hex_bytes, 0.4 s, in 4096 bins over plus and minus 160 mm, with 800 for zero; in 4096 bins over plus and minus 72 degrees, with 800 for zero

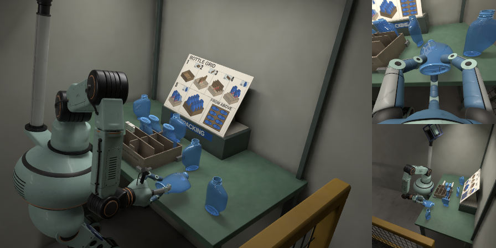R -10 726 1001, 68 18 71, 50 60 -63, 36, tips 0 -25 146, 22 11 146, -25 15 146. Base. Camera 805, 4 43 90, 99 -10 0

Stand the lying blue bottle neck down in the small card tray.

9C861F8FE64A5BD7F0DA68008167F97EF7FD7FB80C7FA7F9800800800
